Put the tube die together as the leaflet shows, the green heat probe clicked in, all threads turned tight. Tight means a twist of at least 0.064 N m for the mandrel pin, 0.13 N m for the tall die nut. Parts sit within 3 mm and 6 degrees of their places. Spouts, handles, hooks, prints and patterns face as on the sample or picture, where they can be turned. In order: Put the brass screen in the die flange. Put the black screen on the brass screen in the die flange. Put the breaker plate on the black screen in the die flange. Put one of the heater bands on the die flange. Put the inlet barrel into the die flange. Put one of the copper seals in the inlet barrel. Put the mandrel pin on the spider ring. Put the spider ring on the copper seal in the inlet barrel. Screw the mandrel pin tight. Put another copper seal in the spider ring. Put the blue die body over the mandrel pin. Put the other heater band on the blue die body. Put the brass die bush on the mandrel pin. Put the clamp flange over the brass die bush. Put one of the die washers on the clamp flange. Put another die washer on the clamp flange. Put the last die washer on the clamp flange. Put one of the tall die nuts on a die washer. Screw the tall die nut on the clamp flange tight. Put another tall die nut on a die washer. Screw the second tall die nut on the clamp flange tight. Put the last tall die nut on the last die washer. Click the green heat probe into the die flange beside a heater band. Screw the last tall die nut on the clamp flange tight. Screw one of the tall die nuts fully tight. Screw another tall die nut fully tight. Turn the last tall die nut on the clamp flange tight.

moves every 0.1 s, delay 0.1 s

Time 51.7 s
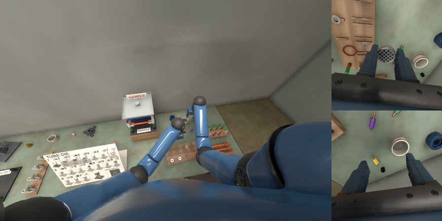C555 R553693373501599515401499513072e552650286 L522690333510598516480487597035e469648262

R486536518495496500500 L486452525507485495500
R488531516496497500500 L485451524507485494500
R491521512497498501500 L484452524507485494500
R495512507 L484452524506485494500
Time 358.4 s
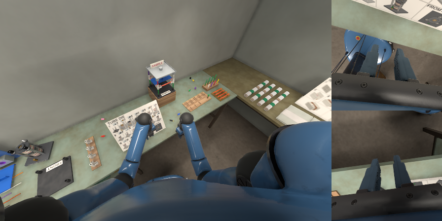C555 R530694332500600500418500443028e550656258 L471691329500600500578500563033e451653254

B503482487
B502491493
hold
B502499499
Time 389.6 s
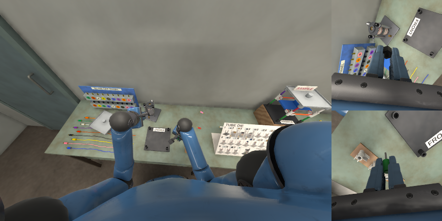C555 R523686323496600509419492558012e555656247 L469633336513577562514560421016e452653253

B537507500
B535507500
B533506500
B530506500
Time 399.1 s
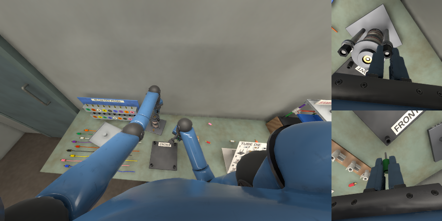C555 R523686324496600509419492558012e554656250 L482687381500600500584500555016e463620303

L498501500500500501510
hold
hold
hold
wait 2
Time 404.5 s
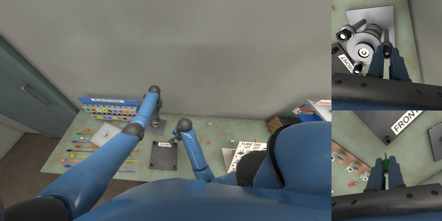C555 R523686323496600509419492558012e554656249 L482687380500600500564500577016e463621303

hold
hold
L498500499500501500500
hold
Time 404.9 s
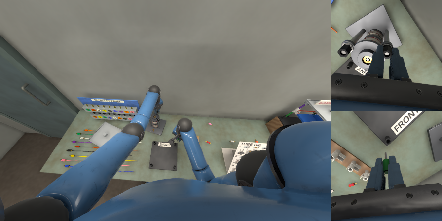C555 R523686323496600509419492558012e554656249 L482687381500600500583500556016e463620303

hold
L498500499500500501510
hold
hold
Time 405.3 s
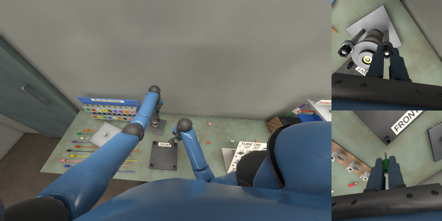C555 R523686323496600509419492558012e554656249 L482687381500600500583500555016e463620303

hold
hold
hold
L500500500500496500500
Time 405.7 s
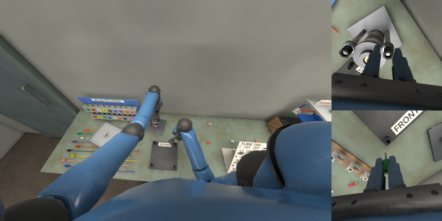C555 R523686324496600509419492558012e554656249 L482687380500600500583500555026e463621303

L501500500500477500500
L501499500500457500500
L500499500500447500500
L500499500500445500500
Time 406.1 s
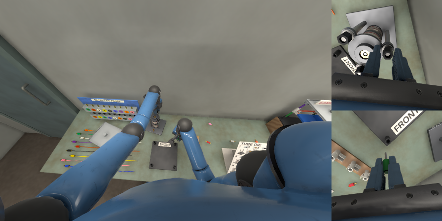C555 R523686323496600509419492558012e554656249 L482687380500600500552500586026e463620303

L500500499500445500500
L500500499500445500500
L500500500500445500500
L500499500500445500500
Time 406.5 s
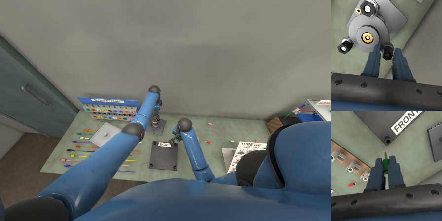C555 R523686324496600509419492558012e554656249 L482687380500600500471500596026e463620303

L500499500500445500500
L500500500500445500500
L500500500500445500500
L500500499500445500500
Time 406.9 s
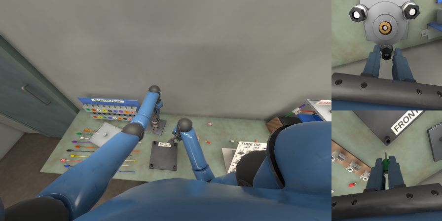C555 R523686323496600509419492558012e554656249 L482687380500600500409500542026e463620303

L500500499500445500500
L500500500500445500500
L500499500500445500500
L500499500500445500500
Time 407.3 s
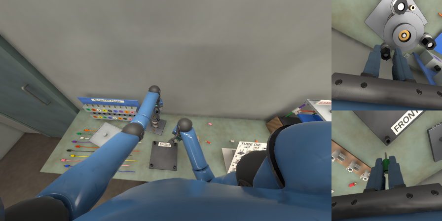C555 R523686324496600509419492558012e554656249 L482687380500600500408500461026e463620303

L500500500500445500500
L500500500500445500500
L500499500500445500500
L500499500501449500481
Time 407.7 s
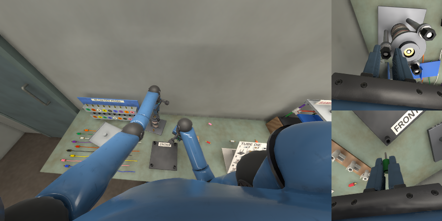C555 R523686323496600509419492558012e554656249 L482687380500600499467500405026e463620303

L500500500501468500500
L500500499500489500500
hold
hold
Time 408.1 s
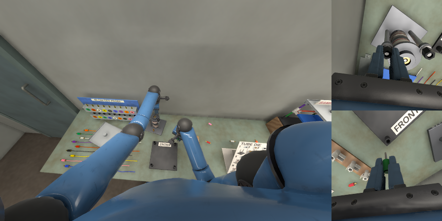C555 R523686323496600509419492558012e554656249 L482687381500600501506501400017e463621303

hold
L500500498499504500500
L500500498499523500500
L500500498499544500500
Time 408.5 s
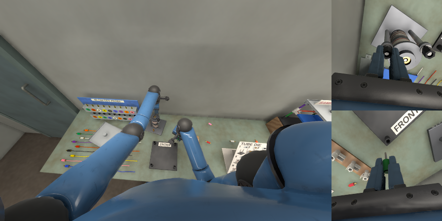C555 R523686323496600509419492558012e554656249 L482687381500600500499500400016e463621303

L500500498499554500500
L500500498500556500500
L500500498500556500500
L500500497499556501500
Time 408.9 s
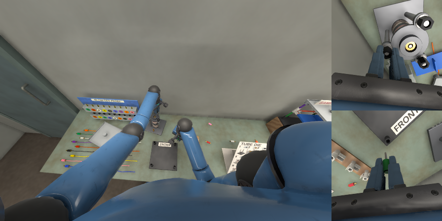C555 R523686323496600509419492558012e554656249 L482687381501600501428501430016e463621303

L500500497499556501500
L500500497500556500500
L499500497500556500500
L499500497499556501500
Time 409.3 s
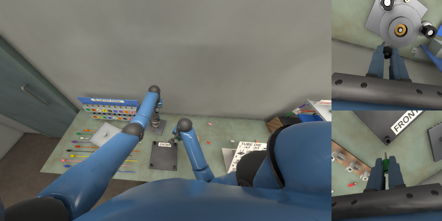C555 R523687323496600508419492558012e554656249 L482687381501600501400501507016e463620303

L499500497499556501500
L499500497500556501500
L499500497500556501500
L498500497500556501500
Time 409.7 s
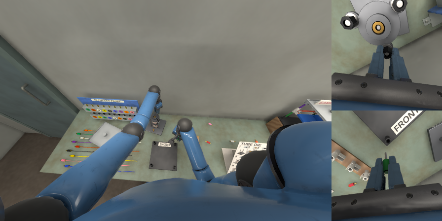C555 R523687323496600509419492558012e554656249 L482687381500600500438500579016e463620303

L498500498500556501500
L498500498500556501500
L498500498500556501500
L498500498500556501500
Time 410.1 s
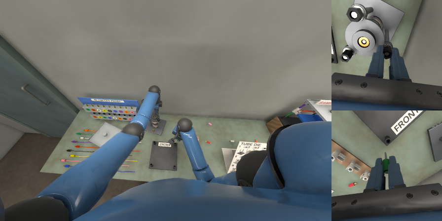C555 R523686323496600509419492558012e554656249 L482687381500600500517500599016e463620303

L498500498500556501500
L498500499500552501500
L498500499500533501500
hold
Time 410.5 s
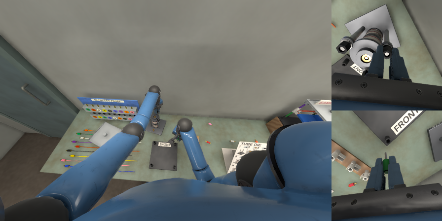C555 R523686323496600509419492558012e554656249 L482687381500600500581500559016e463620303

hold
hold
L498500499500501500510
hold
hold
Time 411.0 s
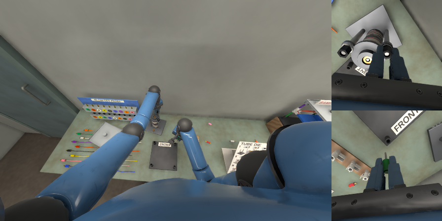C555 R523686323496600509419492558012e554656249 L482687380501600500584500555016e463620303

hold
hold
hold
L501499500500487500500
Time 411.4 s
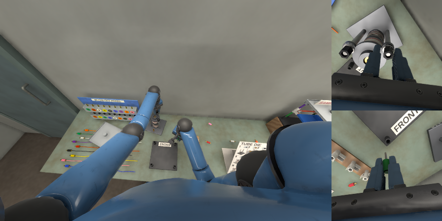C555 R523686324496600509419492558012e554656250 L482687380500600500584500555026e463621303

L501499500500465500500
L500500500500450500500
L500500499500446500500
L500500499500445500500
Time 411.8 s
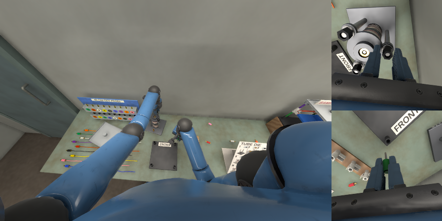C555 R523686323496600509419492558012e554656249 L482687380500600500542500591026e463621303

L500500500500445500500
L500499500500445500500
L500499500500445500500
L500500500499445500500
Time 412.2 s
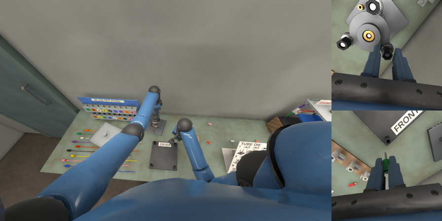C555 R523686324496600509419492558012e554656249 L482687380500600500461500592026e463621303

L500500500500445500500
L500499500500445500500
L500500499500445500500
L500499500500445500500
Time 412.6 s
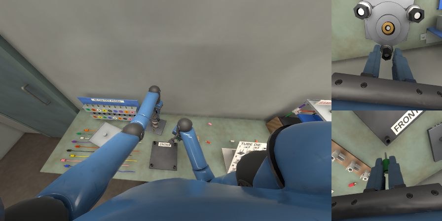C555 R523686323496600509419492558012e554656249 L482687380500600500405500532026e463620303

L500500500500445500500
L500500500500445500500
L500500499500445500500
L500499500500445500500
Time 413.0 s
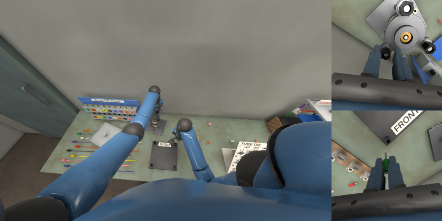C555 R523686323496600509419492558012e554656249 L482687380500600500413500451026e463620303

L500499500500445500500
L500500500500445500500
L500500500500445500500
L500499500501458500481
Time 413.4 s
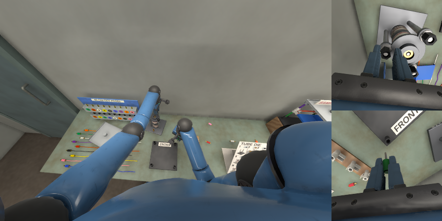C555 R523686324496600509419492558012e554656249 L482687380500600499478499402026e463620303

L500499500501480500500
L500500499
hold
hold
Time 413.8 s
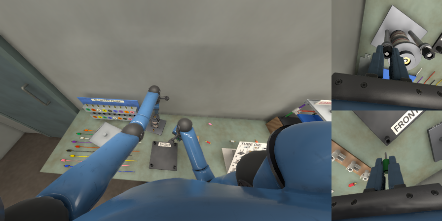C555 R523686323496600509419492558012e554656249 L482687381500600501506501400017e463621303

hold
L500500498499513500500
L500500498499535500500
L500500498499550500500
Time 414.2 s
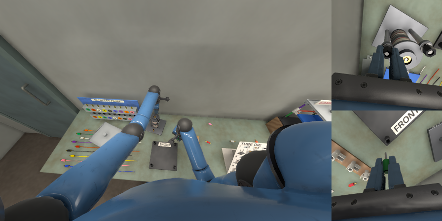C555 R523686323496600509419492558012e554656249 L482687381500600501491501400016e463621303

L500500498499555500500
L500500498499556500500
L500500498499556500500
L500500497500556500500
